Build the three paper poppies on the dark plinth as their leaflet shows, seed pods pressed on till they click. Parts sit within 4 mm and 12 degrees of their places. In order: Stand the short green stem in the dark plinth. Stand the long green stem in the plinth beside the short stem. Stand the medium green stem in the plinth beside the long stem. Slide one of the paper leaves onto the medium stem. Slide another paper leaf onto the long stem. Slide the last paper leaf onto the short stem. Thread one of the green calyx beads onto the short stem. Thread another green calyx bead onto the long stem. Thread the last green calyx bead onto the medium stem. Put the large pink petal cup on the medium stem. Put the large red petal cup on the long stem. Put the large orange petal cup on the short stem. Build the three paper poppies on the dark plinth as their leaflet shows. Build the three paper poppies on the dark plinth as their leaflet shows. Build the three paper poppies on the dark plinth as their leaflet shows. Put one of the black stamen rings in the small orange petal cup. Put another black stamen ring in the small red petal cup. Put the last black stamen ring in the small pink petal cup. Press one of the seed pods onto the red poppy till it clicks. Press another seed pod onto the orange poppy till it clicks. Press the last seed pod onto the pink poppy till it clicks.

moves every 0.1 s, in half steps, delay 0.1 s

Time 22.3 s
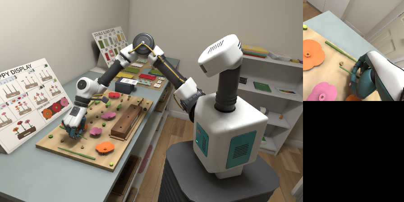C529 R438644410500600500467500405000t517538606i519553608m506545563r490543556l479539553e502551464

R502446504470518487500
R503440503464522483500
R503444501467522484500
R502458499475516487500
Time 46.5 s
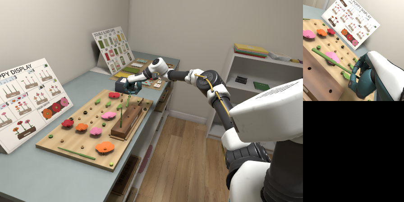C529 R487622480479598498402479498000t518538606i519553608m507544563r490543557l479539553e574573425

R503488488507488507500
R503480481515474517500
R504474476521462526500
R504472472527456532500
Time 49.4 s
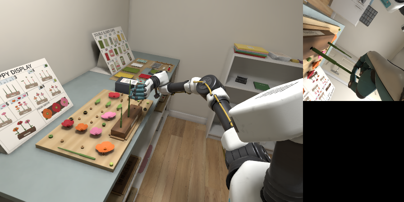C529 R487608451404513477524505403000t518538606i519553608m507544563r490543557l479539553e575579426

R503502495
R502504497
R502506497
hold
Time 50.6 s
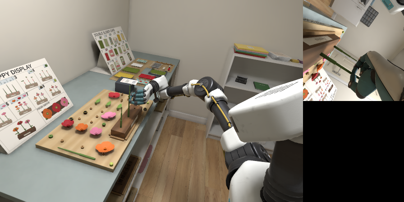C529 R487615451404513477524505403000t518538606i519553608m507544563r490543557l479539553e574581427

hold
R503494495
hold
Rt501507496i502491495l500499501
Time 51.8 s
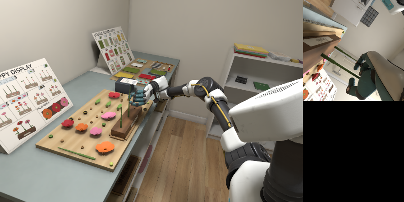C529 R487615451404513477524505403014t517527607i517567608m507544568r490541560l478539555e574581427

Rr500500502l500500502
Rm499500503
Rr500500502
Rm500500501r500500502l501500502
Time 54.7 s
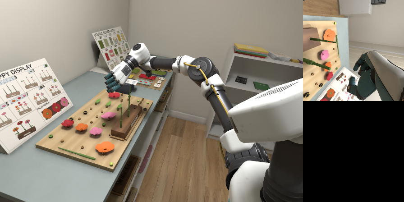C529 R464597441426568505501508400008t517530607i518563608m506544575r490540567l479539559e560558415

B501501501
B507507511
B516519528
B524528541
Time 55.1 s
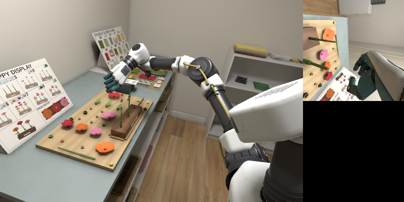C529 R462597439426567504502508400008t517530607i518563608m506544575r490540567l479539559e557558414

B527531545
B522526537
B512514520
hold
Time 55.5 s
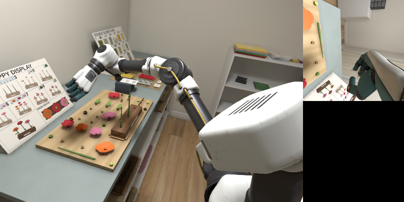C529 R430598412427568496514509401008t517530607i518563608m506544575r490540567l479539559e530558401

hold
hold
R492500491
hold
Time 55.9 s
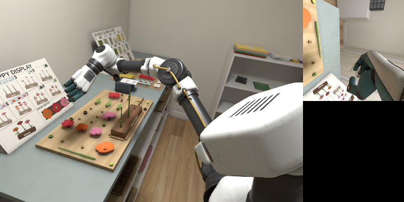C529 R432597413426567494514508401008t517530607i518563608m506544575r490540567l479539559e530558400

hold
hold
hold
hold
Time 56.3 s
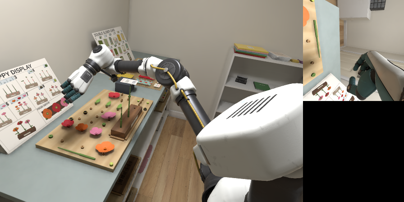C529 R430597411426567495515508401008t517530607i518563608m506544575r490540567l479539559e529558400

hold
R508514485499504489500
R515536474496510475500
R522558460492516464500
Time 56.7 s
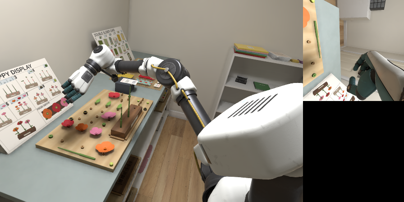C529 R431598411428569495514507401008t517530607i518563608m506544575r490540567l479539559e529558400

R527576452492522455500
R531586447491524450500
R534588444491526447500
R535590446493526448500
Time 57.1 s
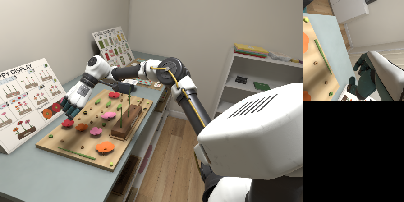C529 R437615402452588499500499400008t517530607i518563608m506544575r490540567l479539559e529557399

R534590447494528449500
R529582456495526455500
R523570465496522462500
R517556478499516475500
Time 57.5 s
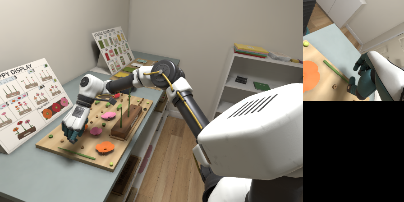C529 R444634392487599500480498402008t517530607i518563608m506544575r490540567l479539559e524559398

R508540488499510486500
R504518496500504494500
hold
hold
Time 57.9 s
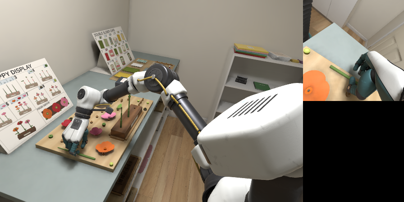C529 R447644389500600500472500404008t517530607i518563608m506544575r490540567l479539559e520562397

hold
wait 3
R500496500
hold
hold
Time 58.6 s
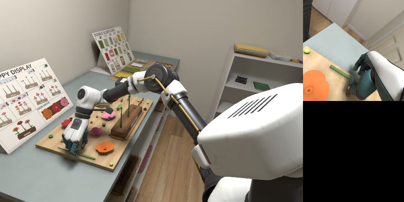C529 R447644390500600500472500404008t517530607i518563608m506544575r490540567l479539559e520562397

hold
R503510497
R503522497
R504530498
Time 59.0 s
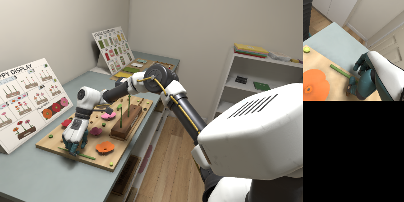C529 R447645390500600500472500404008t517530607i518563608m506544575r490540567l479539559e519562397

R504528498
R504522498
R504514498
R503504497
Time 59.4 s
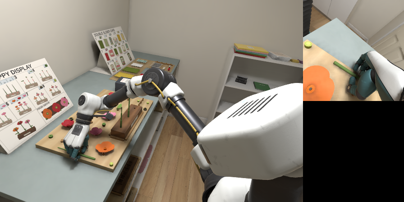C529 R447651390500600500472500404008t517530607i518563608m506544575r490540567l479539559e518565397

R503500497
hold
hold
hold
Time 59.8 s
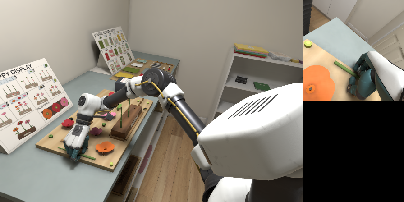C529 R447652390500600500472500404008t517530607i518563607m506544575r490540567l479539559e518565397

Rt500505500i500496501
hold
Ri500495500
Rt500502500i500495500
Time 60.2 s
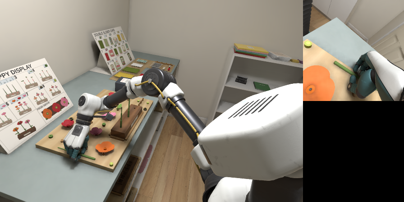C529 R447652390500600500472500404002t517534607i518560608m507544575r490540567l479539559e518565397

Ri500495500
Ri500496501
Rt500499499i500499500r500500499
Rt501503497i501496497m500500498r500500498l500500499
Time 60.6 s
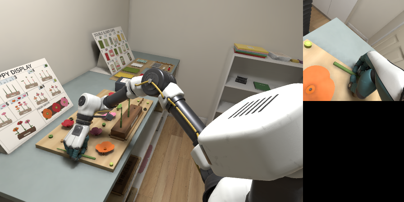C529 R447652389500600500472500404000t517535607i519556608m507544575r490540567l479539559e518565397

Rt502508495i502493495m500500497r500500497l500500497
Rt502509495i502492495m500500497r500500497l501500497
Rt501509496i501491496m500500497r500500497
Rm500500497r500500497l501501498
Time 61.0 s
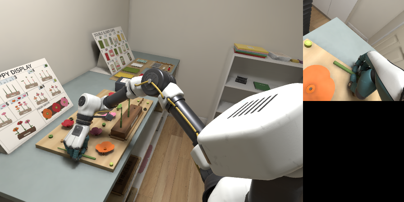C529 R447652390500600500472500404000t518537605i520555606m507544571r490540563l479539557e518565397

R501498499m500500497r500500497l500500498
Rm500500497r500500497l500500498
Rm500500497r500500497l500500498
hold
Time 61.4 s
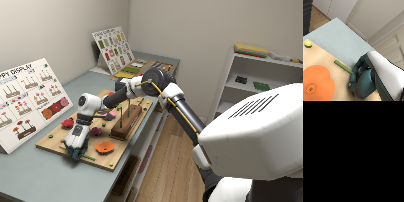C529 R447652390500600500472500404000t518537605i519555607m507544567r490540560l479540554e518565397

Rm500500497r500501498l500501498
R501496499
R501490499
R501482499i502491495m500501498r500501499l500501499
R503474497
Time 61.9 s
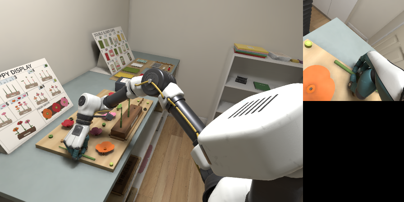C529 R447651390500600500472500404000t518537605i519555607m507544564r490541557l478541552e518565397

R503468497t500510496i502490494r499501499
R503462497
R501464499
R501476499r500502499
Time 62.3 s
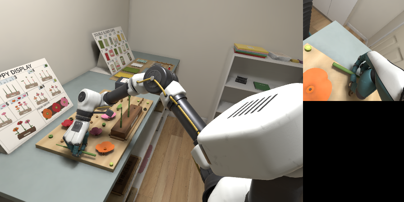C529 R447646390500600500472500404000t518537606i520555608m507545563r490542556l478542551e520563397

hold
hold
Rt501509495l501499502
hold
hold
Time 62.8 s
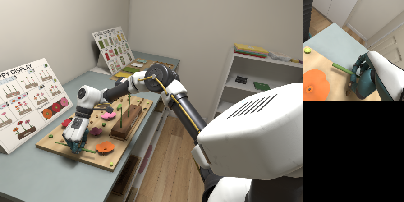C529 R447643390500600500472500404000t517537606i520555608m507545563r490543556l478541552e520562397

Rl501499501
hold
Rl501499501
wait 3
R495474503499494510500
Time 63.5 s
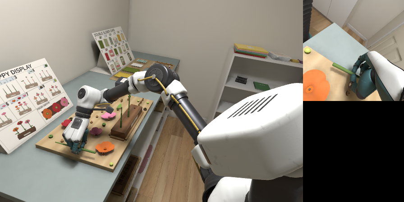C529 R447643390500600500472500404000t517537606i520555608m507545563r490543556l479539553e520562397

R486448509500488521500
R478418518501480535500
R473402521501474547500
R469390526502472552500
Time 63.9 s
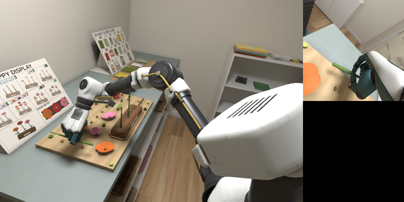C529 R443632393482598499483496402000t517537606i520555608m507545563r490543556l479539553e523559397

R470388527503470554500
R470388527502470555500
R473392524502472555500
R474396523504476552500
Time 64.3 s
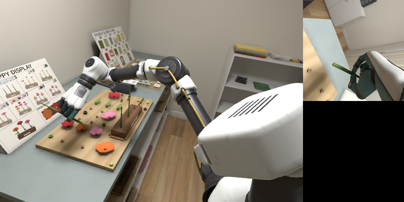C529 R435608399446584492506495400000t517537606i520555608m507545563r490543556l479539553e528556398

R478408518506480548500
R484426512504484538500
R489446509502488528500
R495472503502494515500
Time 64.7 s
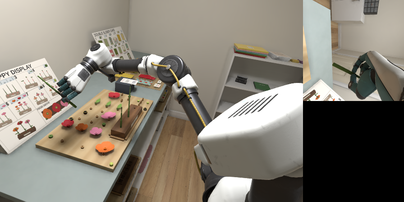C529 R430591402424564486521502402000t517537606i520555608m507545563r490543556l479539553e529555398

R499488499500498506500
hold
R504496496500500500500
hold
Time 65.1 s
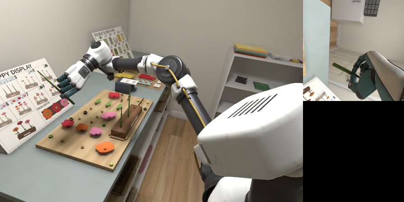C529 R429588403422560484522503403000t517537606i520555608m507545563r490543556l479539553e529555398

hold
R503498497
hold
R503498497
R503498497
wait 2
B499498499
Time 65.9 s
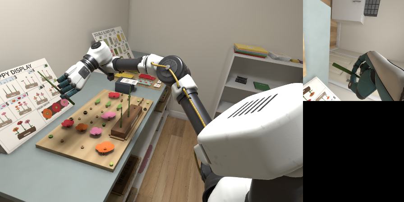C529 R429589403422560484522503403000t517537606i520555608m507545563r490543556l479539553e529555398

B497492497
B495484493
B492476490
B489469487
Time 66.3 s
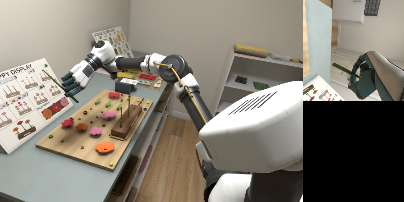C529 R432588409422560486521504402000t517537606i520555608m507545563r490543556l479539553e532555402

B487463485
B485459483
R502496494 B484457482
B484457481
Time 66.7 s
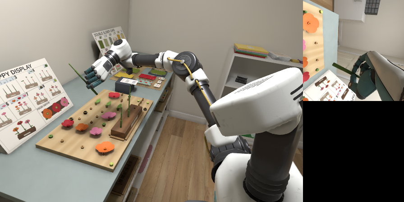C529 R447589431421560489516503401000t517537606i520555608m507545563r490543556l479539553e545555418

B485459482
B487462484
B489467486
B490473488
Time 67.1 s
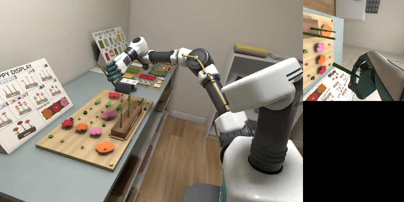C529 R463589453420560493511503401000t517537606i520555608m507545563r490543556l479539553e560555435

B493481492
B496489495
hold
hold
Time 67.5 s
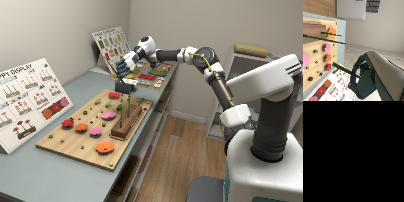C529 R470589462420560495509503400000t517537606i520555608m507545563r490543556l479539553e569555443

hold
hold
hold
R518510512496496509500
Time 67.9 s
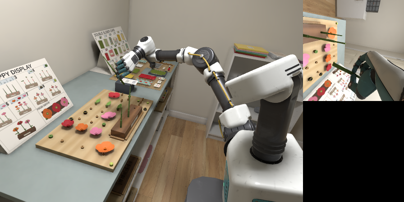C529 R470589461420560495509503400000t517537606i520555608m507545563r490543556l479539553e569555444

R533524527489492519500
R551546542484490530500
R562564547481488538500
R571580538481488545500
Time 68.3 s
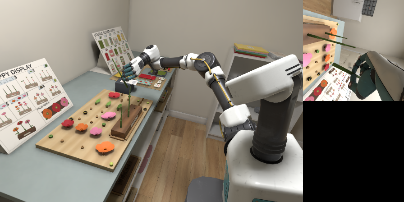C529 R477595468412546486514497401000t517537606i520555608m507545563r490543556l479539553e574561449

R569590527483488546500
R560586514486492542500
R550578505491496535500
R534560499492500526500
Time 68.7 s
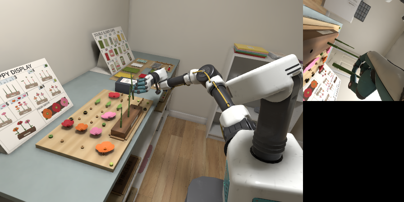C529 R490613474404515476523492403000t517537606i520555608m507545563r490543556l479539553e581576456

R521544497496500517500
R509522497
R502506497
hold
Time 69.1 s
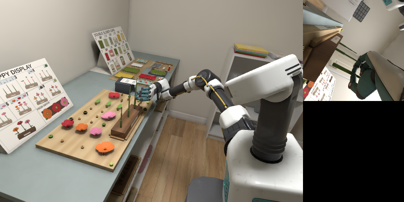C529 R493621474403504475524492403000t517537606i520555608m507545563r490543556l479539553e582583457

R502496497500500500500
hold
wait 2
R502494494
R503498495
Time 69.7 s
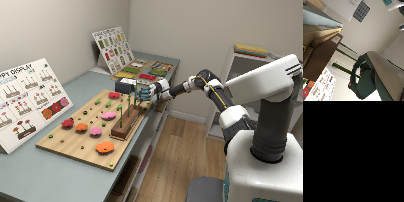C529 R493621474403504475524491403000t517537606i520555608m507545563r490543556l479539553e581583457

R504508498
R504512498
R502508497
R502502497
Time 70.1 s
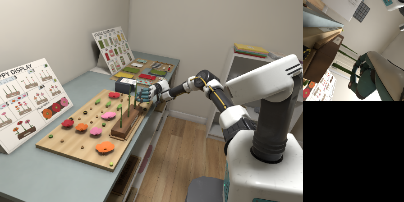C529 R493623474403504475524491403000t517537606i520555608m507545563r490543556l479539553e580583457

R502502497
R503504495
R503506495
R502504497
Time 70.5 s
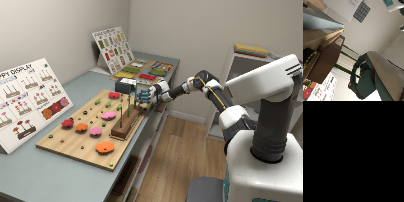C529 R493625474403504475524492403000t517537606i520555608m507545563r490543556l479539553e580584457

hold
hold
hold
hold
hold
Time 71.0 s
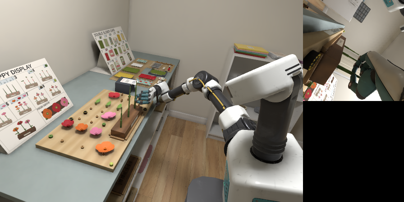C529 R493626474403504475524492403000t517537606i520555608m507545563r490543556l479539553e579584457

R503494495
R503492495
hold
hold
hold
